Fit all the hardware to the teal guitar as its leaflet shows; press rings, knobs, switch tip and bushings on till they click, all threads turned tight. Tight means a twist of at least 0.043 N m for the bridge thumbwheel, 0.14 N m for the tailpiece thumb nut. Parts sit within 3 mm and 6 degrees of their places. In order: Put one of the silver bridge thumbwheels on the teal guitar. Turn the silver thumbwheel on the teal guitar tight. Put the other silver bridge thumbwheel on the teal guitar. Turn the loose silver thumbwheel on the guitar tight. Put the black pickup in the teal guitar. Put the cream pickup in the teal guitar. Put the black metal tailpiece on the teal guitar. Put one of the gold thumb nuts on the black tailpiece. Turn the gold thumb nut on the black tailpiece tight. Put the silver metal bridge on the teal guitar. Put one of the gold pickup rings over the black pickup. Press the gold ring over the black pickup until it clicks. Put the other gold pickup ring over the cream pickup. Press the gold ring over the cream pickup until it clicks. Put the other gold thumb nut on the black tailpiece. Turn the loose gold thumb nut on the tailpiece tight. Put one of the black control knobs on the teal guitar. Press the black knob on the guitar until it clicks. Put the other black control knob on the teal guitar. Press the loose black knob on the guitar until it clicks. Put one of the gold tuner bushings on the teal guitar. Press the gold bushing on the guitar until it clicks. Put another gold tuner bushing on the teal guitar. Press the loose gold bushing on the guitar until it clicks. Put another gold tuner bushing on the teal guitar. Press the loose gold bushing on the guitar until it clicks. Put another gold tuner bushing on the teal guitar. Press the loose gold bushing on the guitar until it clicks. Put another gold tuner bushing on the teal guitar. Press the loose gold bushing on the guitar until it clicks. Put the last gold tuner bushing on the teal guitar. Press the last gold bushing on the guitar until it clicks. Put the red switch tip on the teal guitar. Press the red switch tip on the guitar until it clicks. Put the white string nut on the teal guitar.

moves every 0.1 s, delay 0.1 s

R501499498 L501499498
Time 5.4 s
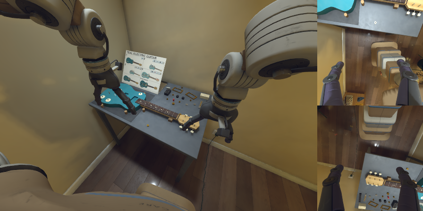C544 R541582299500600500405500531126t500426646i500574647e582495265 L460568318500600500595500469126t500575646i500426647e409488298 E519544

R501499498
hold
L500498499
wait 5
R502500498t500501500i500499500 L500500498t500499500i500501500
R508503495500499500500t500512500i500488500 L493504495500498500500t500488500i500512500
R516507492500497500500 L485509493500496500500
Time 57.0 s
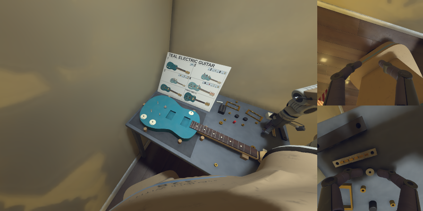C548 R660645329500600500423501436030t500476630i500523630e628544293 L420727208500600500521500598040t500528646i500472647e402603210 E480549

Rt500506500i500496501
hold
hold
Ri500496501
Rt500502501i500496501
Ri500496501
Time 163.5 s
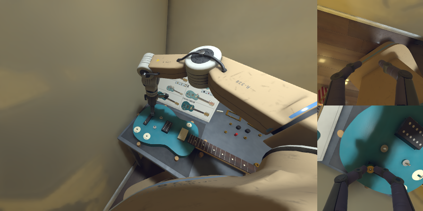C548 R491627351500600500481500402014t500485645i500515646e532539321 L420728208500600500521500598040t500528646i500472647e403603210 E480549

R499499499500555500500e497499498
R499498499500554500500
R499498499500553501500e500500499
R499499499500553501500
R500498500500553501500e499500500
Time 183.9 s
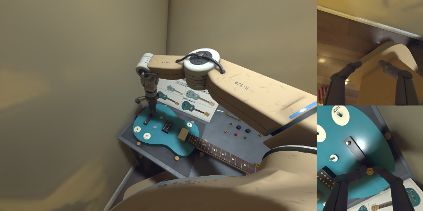C548 R490627350500600500472500596013t500485645i500514646e531541320 L421727208500600500521500598040t500528646i500472647e403603210 E480549

hold
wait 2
Rt500510496i500485494
Rt500499500i500499500
Rt500498500i500502500
R503499500t500496500i500504500
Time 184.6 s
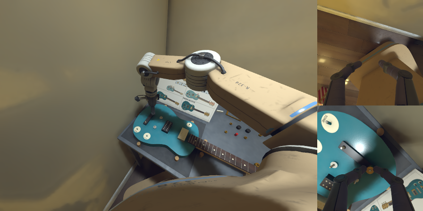C548 R490627350500600501483499599017t500482646i500516647e532541321 L420727208500600500521500598040t500528646i500472647e403603210 E480549

Rt500494500i500506500
Rt500494500i500506500
Rt500497500
hold
R502497498
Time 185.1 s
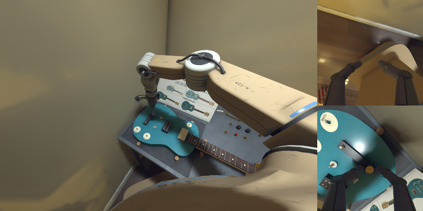C548 R490627351500600501483499599029t500476646i500522646e531541320 L420727208500600500521500598040t500528646i500472647e403603210 E480549

R502494498
R502490499
R501486499e499488500
R507483498500499500500t500502499i500496499e507483505
R517483495500498500500t500509497i500487496e522481511
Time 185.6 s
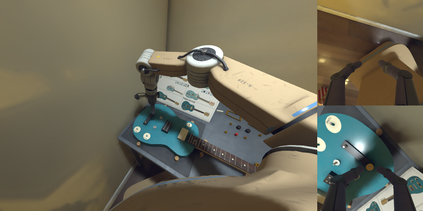C548 R491622350500600501483499598029t500477646i500522646e534536322 L420727208500600500521500598040t500528646i500472647e403603210 E480549

R531486491500496500500t500503500i500495499e539482515
R544491488499494500500t500510497i500486495e550483515
R551496486499493500500t500497502i500506502e555489512
R554500485499493500500e554495507
R554501484499493500500
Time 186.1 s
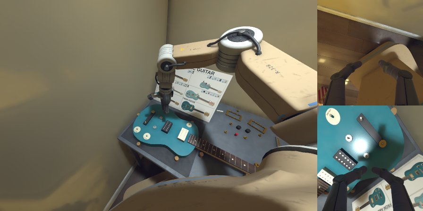C548 R513618345500600501472499596018t500482645i500516645e560529328 L420727208500600500521500598040t500528646i500472647e403603210 E480549

R552502485499493500500
R553503485499492499500t500499500
R552503486499492499500
R551502486499493500500
R552502485499493500500
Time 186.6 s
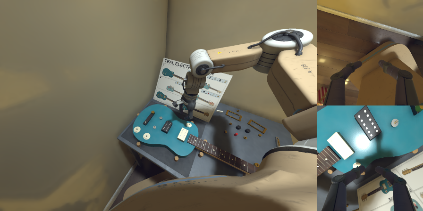C548 R541620337499600501459499591024t500479646i500520646e588530325 L420727208500600500521500598040t500528646i500472647e403603210 E480549

R552503485500492499500e546500480
R552503486500492499500
R551502485499492499500
R551501486499493500500
R551502486500493500500
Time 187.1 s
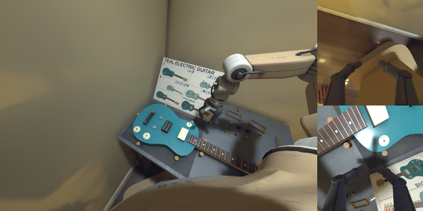C548 R569621330499600500447499585025t500479646i500520646e614531310 L420726208500600500521500598040t500528646i500472647e401602210 E480549

R552502485500492499500
R551501485500492499500
R550501485500492499500
R551501485500492499500
R551501486500492499500
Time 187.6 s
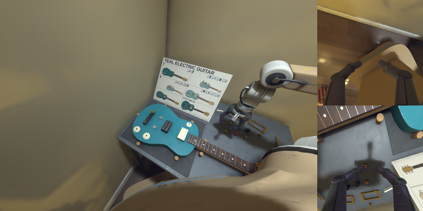C548 R596623323499600500435499576025t500479646i500520646e631539287 L420726208500600500521500598040t500528646i500472647e401603210 E480549

R551501486500492499500e515507461
R550500486500493499500e512497465
R551500485500493499500e509492469
R552500486500492499500e506489473
R551500486500492499500e503486479
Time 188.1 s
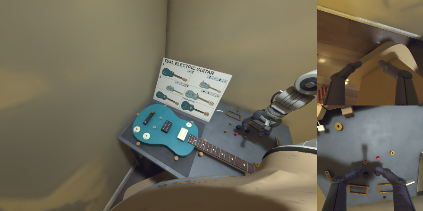C548 R624624316499600500425499566025t500479646i500520646e637538268 L420727209500600500521500598040t500528646i500472647e402603210 E480549

R550501486501492499500e501483485
R551501486501492499500e500481491
R552501486501492499500
R549503487501493499500
R544506487501494499500
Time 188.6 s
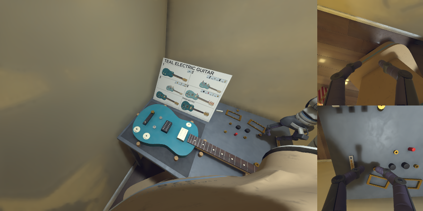C548 R652626309499600500417499555025t500479646i500520646e637531264 L420727209500600500521500598040t500528646i500472647e402603210 E480549

R534508490500495499500
R525511493500496499500
R513510496
R505504497
hold
